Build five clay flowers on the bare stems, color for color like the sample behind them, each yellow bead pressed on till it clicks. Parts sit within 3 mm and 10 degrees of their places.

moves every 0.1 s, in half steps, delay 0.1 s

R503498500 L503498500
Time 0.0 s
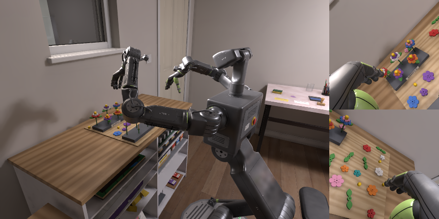C523 R516596571500600500426500567096t515488623i521606624m504606625r487607622l472604602e599573589 L446576509500600500573500432096t515512623i521394624m504394625r487393622l472396602e469577434

R501498499
R500500494496500502500
R498504487490500505500
R497506480483500506500e506504503
R493508472478500506500e506502503
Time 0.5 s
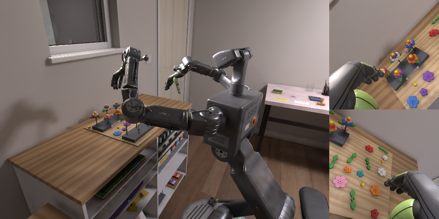C523 R515597569498600495426502567096t515488623i521606624m504606625r487607622l472604602e599574589 L446576509500600500573500432096t515512623i521394624m504394625r487393622l472396602e469577435

R492508465471500508500e506506503
R489510456461502510500e507512504
R488506448454504511500e507512504
R488500442445508512500e511512505
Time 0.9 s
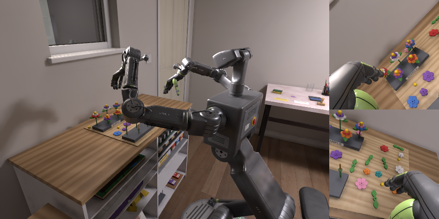C523 R512599560492595471426514566096t515488623i521606624m504606625r487607622l472604602e600575589 L446576509500600500573500432096t515512623i521394624m504394625r487393622l472396602e469577435

R488492437438510510500e511514505
R488482434431512509500e513518507
R487470435422516510500e516518507
R487456441414522507500e519518506
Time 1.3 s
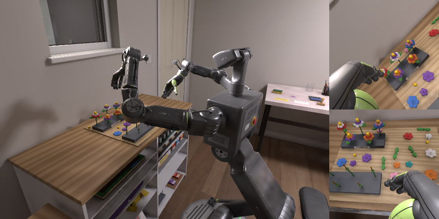C523 R509596544481571432429539559096t515488623i521606624m504606625r487607622l472604602e603578591 L446576509500600500573500432096t515512623i521394624m504394625r487393622l472396602e469577435

R487442449407524503500e519520506
R485428464402528499500e519522506
R482418484395530495500e517520505
R480414506389532489500e520520505
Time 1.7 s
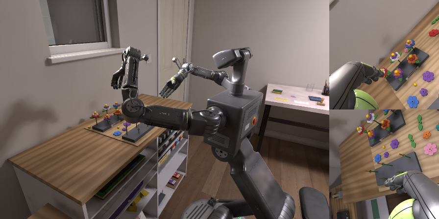C523 R504581534464511407438571533096t515488623i521606624m504606625r487607622l472604602e607582592 L447576509500600500573500432096t515512623i521394624m504394625r487393622l472396602e469577435

R480414528386534484500e520524505
R481428540385530480500e519520504
R483446547387526474500e514516502
R484466546390522468500e510512501
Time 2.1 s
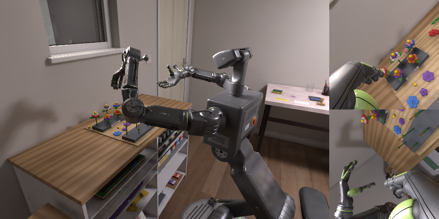C523 R499562542442448437451584477096t515488623i521606624m504606625r487607622l472604602e611586593 L446576509500600500573500432096t515512623i521394624m504394625r487393622l472396602e469577435

R484486540394516464500e510506501
R483500536397514461500
R481502537397514461500
R481498540397518461500
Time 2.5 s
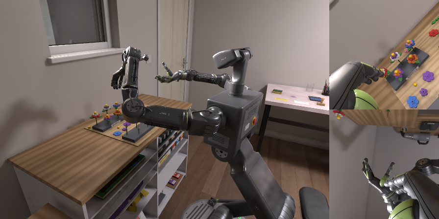C523 R494559553420440494464555425096t515488623i521606624m504606625r487607622l472604602e613587593 L447576509500600500573500432096t515512623i521394624m504394625r487393622l472396602e469577435

R483490542400520464500
R486488539400522466500e489480498
R491492533401524465500e486484498
R498502523405524463500
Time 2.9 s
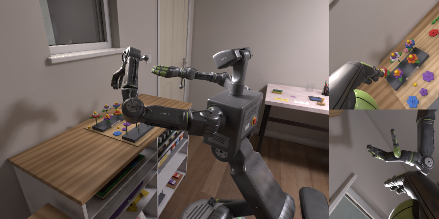C523 R489560564412477541458499409096t515488623i521606624m504606625r487607622l472604602e612584593 L447576509500600500573500432096t515512623i521394624m504394625r487393622l472396602e469577435

R506514511410524462500
R516526498415522462500
R524534489421522459500
R529542486428522457500
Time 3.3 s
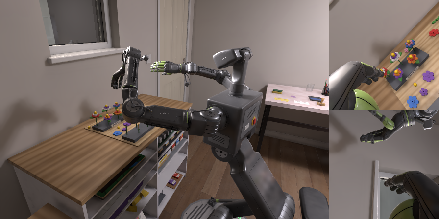C523 R492568566424541551435458437096t515488623i521606624m504606625r487607622l472604602e608578592 L446576509500600500573500432096t515512623i521394624m504394625r487393622l472396602e468577434

R534546488436524457500
R537550496445524456500
R538550509451524456500
R539550517458522457500e497502500
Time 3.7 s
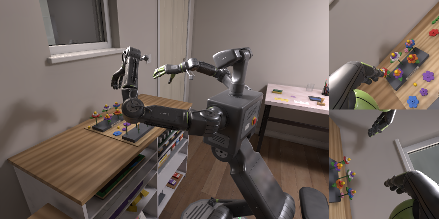C523 R499579564448577538415460465096t515488623i521606624m504606625r487607622l472604602e607575591 L446576509500600500573500432096t515512623i521394624m504394625r487393622l472396602e469577434

R537548521462520459500e494508500
R536544523466518463500
R535538522471516467500
R532530519474512470500
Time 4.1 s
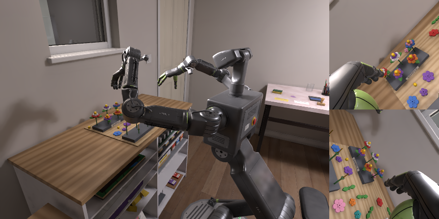C523 R508590568478596519403480487096t515488623i521606624m504606625r487607622l472604602e607576591 L446576509500600500573500432096t515512623i521394624m504394625r487393622l472396602e469577435

R529524516477508475500
R524520512482506481500
R520514508487506485500
R514508505490504488500
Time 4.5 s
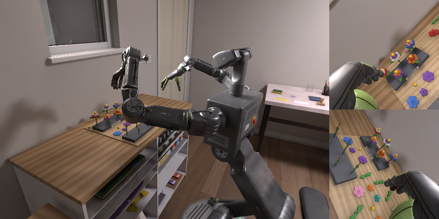C523 R515596571497600503400497496096t515488623i521606624m504606625r487607622l472604602e607577591 L447576510500600500573500432096t515512623i521394624m504394625r487393622l472396602e469577435

R509504503
R506500500499500499500
hold
hold
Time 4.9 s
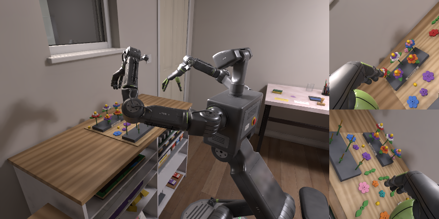C523 R516596571500600500400500497096t515488623i521606624m504606625r487607622l472604602e607577591 L446576509500600500573500432096t515512623i521394624m504394625r487393622l472396602e469577435

R501498499
hold
hold
hold
R504496498
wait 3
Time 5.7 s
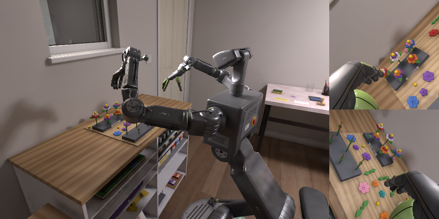C523 R516596571500600501400500497096t515488623i521606624m504606625r487607622l472604602e608577591 L447576509500600500573500432096t515512623i521394624m504394625r487393622l472396602e469577435

B500500502
B500500509
B500500520
B500500531
B500500542
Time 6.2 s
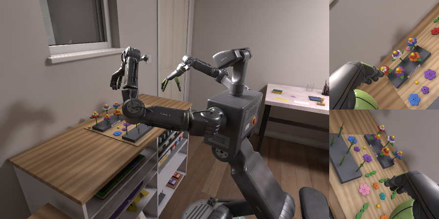C523 R513596569500600500400500494096t515488623i521606624m504606625r487607622l472604602e604577592 L446576506500600500575500434096t515512623i521394624m504394625r487393622l472396602e470577431

B500500551
B500500560
B500500566
B500500572
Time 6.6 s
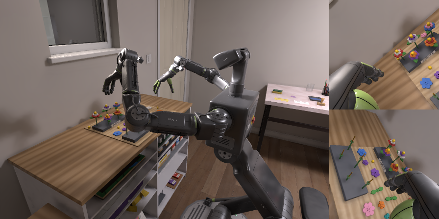C523 R499596556500600500402500479096t515488623i521606624m504606625r487607622l472604602e586577592 L441576484500600500584500446096t515512623i521394624m504394625r487393622l472396602e476577414

B500500576
B500500579
B500500579
B500500579
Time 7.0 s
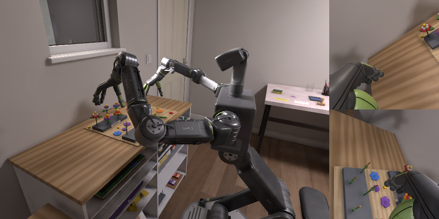C523 R481596533500600500409500458096t515488623i521606624m504606625r487607622l472604602e558577588 L441576450500600500594500466096t515512623i521394624m504394625r487393622l472396602e491577389

B500500577
B500500573
B500500567
B500500560
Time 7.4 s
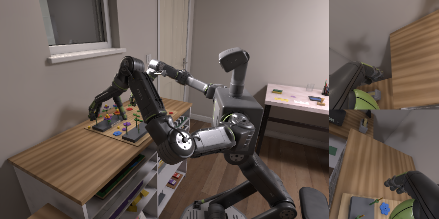C523 R469596506500600500421500438096t515488623i521606624m504606625r487607622l472604602e531577577 L449576416500600500599500488096t515512623i521394624m504394625r487393622l472396602e511577369

B500500552
B500500543
B500500533
B500500522
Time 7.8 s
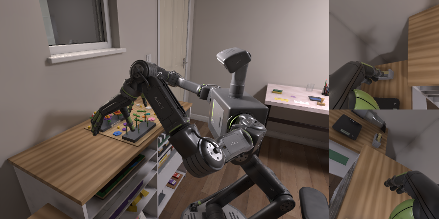C523 R465596486499600500432500426096t515488623i521606624m504606625r487607622l472604602e514577566 L459576394500600501600500504096t515512623i521394624m504394625r487393622l472396602e528577357

B500500510
hold
hold
B500500500
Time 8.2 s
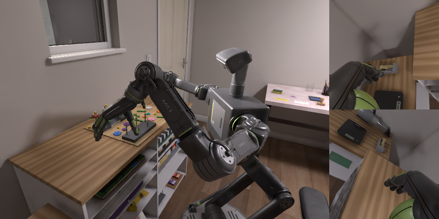C523 R464596481499600500435500424096t515488623i521606624m504606625r487607622l472604602e510577563 L462576389500600500600500509096t515512623i521394624m504394625r487393622l472396602e533577355

Ri499500500m500490500r500497501
Ri497500500m500466493r500476499l501488505
Ri495500500m501446471r501442481l505457504
Ri495500500m502453457r502441455l507438480
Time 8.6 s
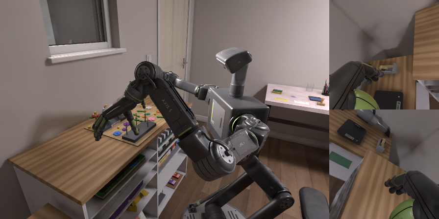C523 R464596481499600500435500424095t515488623i520606624m504591624r487598623l472601604e510577563 L462576389500600500600500509096t515512623i521394624m504394625r487393622l472396602e533577355

Rm501475463r503465451l505452456
Rl503480459
Rm501498493
Rm501500495l500501492
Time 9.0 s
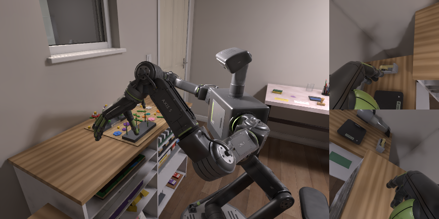C523 R464596481499600500435500424072t515488623i515605624m506544580r490540572l479537568e510577563 L462576389500600500600500509096t515512623i521394624m504394625r487393622l472396602e533577355

Rr500500498
Rr500500498l500501497
Rt500504502i500492502r500500497 L503498500
R502500507t500512501i500483498 L510500495
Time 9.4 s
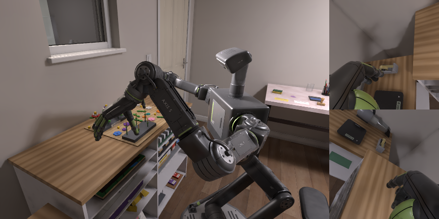C523 R464596481499600500435500424070t515488623i515603624m507544575r490540568l479539560e510577563 L462576389500600500600500509096t515512623i521394624m504394625r487393622l472396602e533577355

R501502517500498500500t500513501i500484497 L518504490500498500500
R498506534500496500500t500512500i500487489 L533508479500496500500
R497510550500496500500t500506499i501488485 L547514467500494500500
R495518569500494500500t500502497i501489488 L565522454500490500500
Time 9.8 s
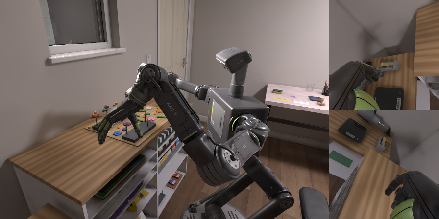C523 R463598488500600500437500422044t515504625i515580614m507544575r490540567l479539559e513580567 L468578384500600500599500511096t515512623i521394624m504394625r487393622l472396602e538580350

R494524582500492500500t500506493i501490494 L577526444500486500500
R492528591500492500500t500511484i501491499 L584528439500482500500
R490530595500492500500t501510484i501494499 L586528438500478500500
R490532598500492500500t501509489i501496499e544518544 L586528438501474499500
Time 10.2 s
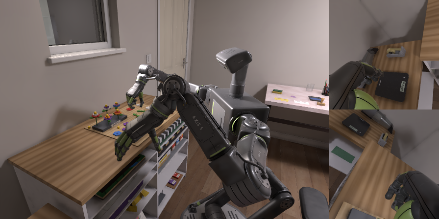C523 R461603504500600500441500419028t516514613i517569608m507544575r490540567l479539559e519584575 L483584373499600500598501522096t515512623i521394624m504394625r487393622l472396602e550584341

R490534598500492500500t501509496i500498500 L586528438500468497500
R490536595501492501500t501508499i500499500 L583528438499464499500
R490540592501492501500t499501499i500497499m500500499r500501498 L580528441499464499500
R490540592500492500500t500499500i500499500r500500499 L575526444501464499500
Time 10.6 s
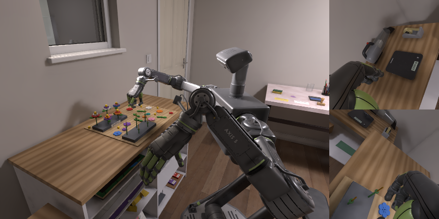C523 R459611524499600500446500416017t517523606i517567608m507544575r490540567l479539559e528589584 L501590359499600500589501545096t515512623i521394624m504394625r487393622l472396602e570587334

R492542591500492500500t500503500 L568522451500464500500
R490548589500492500500i500501501 L557518460499468499500
R491552588500492500500t501504500m500500501 L543514469499474499500
R493556584503494500500t500502499i500497499m499500500 L528508479499484499500
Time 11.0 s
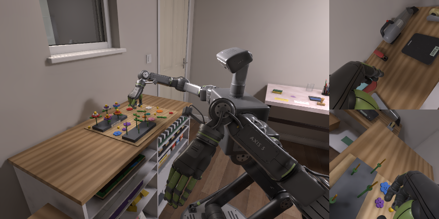C523 R457621544500600499451499413014t517526606i517566608m507544574r490540566l479539559e534593588 L514595349500600500575500566096t515512623i521394624m504394625r487393622l472396602e588587332

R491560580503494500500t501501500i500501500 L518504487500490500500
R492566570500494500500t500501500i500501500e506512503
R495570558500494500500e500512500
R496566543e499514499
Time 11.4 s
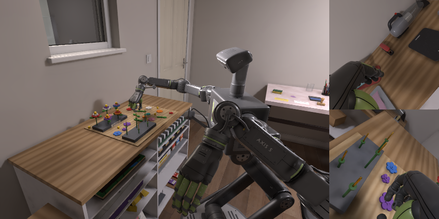C523 R455635560500600499455499410013t517527606i518566608m506544574r490540566l479539559e536596589 L517596347500600500571500571096t515512623i521394624m504394625r487393622l472396602e593587333

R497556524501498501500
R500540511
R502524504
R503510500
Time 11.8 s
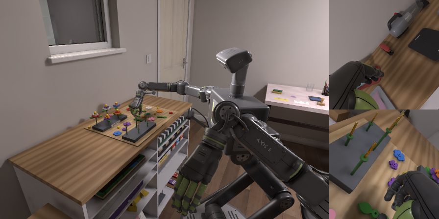C523 R455646565500600500457500410013t517528606i518567608m506544574r490540566l479539559e536599589 L517596347500600500571500570096t515512623i521394624m504394625r487393622l472396602e593587333

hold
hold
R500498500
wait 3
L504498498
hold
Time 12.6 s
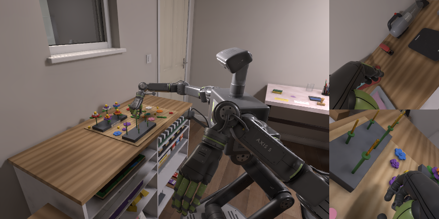C523 R454647565500600500457500410013t517528606i518567608m506544574r490540566l479539559e536599589 L517596347500600500571500570096t515512623i521394624m504394625r487393622l472396602e593587333

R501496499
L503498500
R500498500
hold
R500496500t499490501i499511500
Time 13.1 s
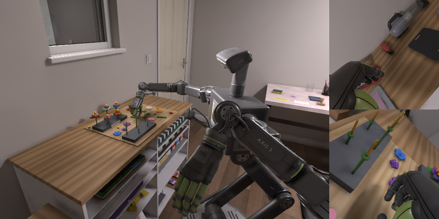C523 R454647564500600500457500410013t517528606i518567608m506544574r490540566l479539559e536599589 L518596347500600500571500570096t515512623i521394624m504394625r487393622l472396602e594587333

R501492501t497483509i497520512
R500490508501502499500t498481514i498519514
R502488521501504499500t498487512
R501484534504506498500t498494506
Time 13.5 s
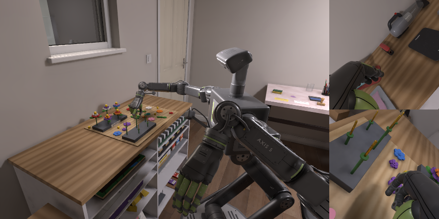C523 R454646565500600500456500410038t515512615i515586619m506544574r490540566l479539559e536599589 L518596347500600500571500570096t515512623i521394624m504394625r487393622l472396602e594587333

R500482547506506497500t498498502i500500501
R499482554506508497500t500499501
R498482555506510497500t502499500
R497486552506508497500
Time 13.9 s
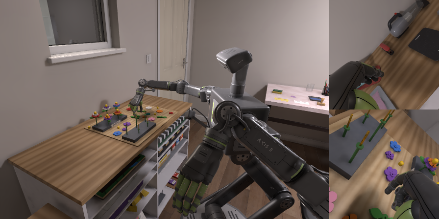C523 R454643575502600503452504412046t513506622i515588622m506544574r490540566l479539559e535598588 L518596347500600500571500570096t515512623i521394624m504394625r487393622l472396602e594587333

R499492542506506497500t501500500
R500496530504506498500
R501502520t499500500
R502504510
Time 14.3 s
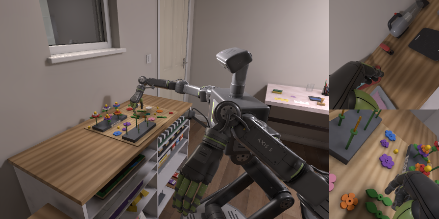C523 R454641584505600506447508415046t515505622i515588622m506544574r490540566l479539559e533597587 L518596347500600500571500570096t515512623i521394624m504394625r487393622l472396602e594587333

hold
Rt499500500
hold
Rt501500500
R501500499
R501502499
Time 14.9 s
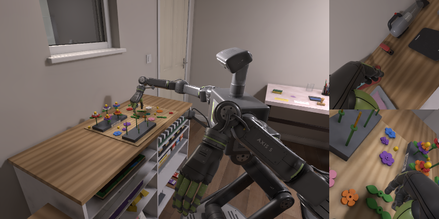C523 R454642585504600507447508416046t514506622i515588622m506544574r490540566l479539559e533597587 L518596347500600500571500570096t515512623i521394624m504394625r487393622l472396602e594587333

R500504497t499500500
R500506497501500499500
R500506497
R501506496
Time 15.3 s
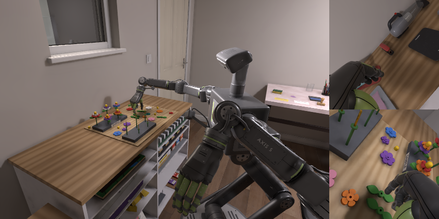C523 R453643585505600507447509416046t514506622i515588622m506544574r490540566l479539559e533597587 L518596347500600500571500570096t515512623i521394624m504394625r487393622l472396602e594587333

R503504497
R501504499
R500506500
R500506500
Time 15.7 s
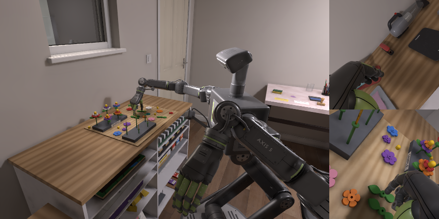C523 R453645584505600507447509416046t514506622i515588622m506544574r490540566l479539559e533598587 L518596347500600500571500570096t515512623i521394624m504394625r487393622l472396602e594587333

R503504500
R503504500
hold
R500502500
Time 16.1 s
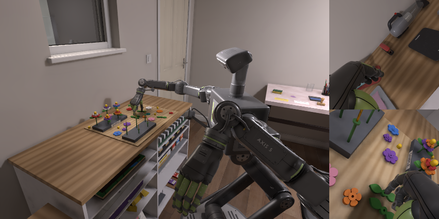C523 R454646585505600507447509416046t514506622i515588622m506544574r490540566l479539559e533598587 L518596347500600500571500570096t515512623i521394624m504394625r487393622l472396602e594587333

R501502499
R501502499
R501502501
R500502500
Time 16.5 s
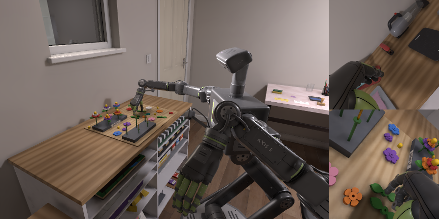C523 R453647584505600507447509416046t514506622i515588622m506544574r490540566l479539559e533599587 L518596347500600500571500570096t515512623i521394624m504394625r487393622l472396602e594587333

R501502499
R501502499
R503502500
R501498499
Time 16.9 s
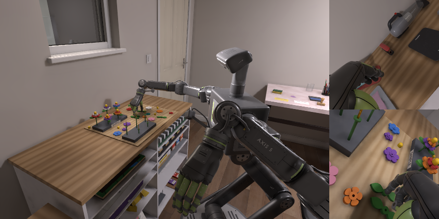C523 R453648584505600507447509416045t514506622i515588622m506544574r490540566l479539559e533599587 L518596347500600500571500570096t515512623i521394624m504394625r487393622l472396602e594587333

hold
hold
R501498501
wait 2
R501500499
R501502499
R501502499
R500502494
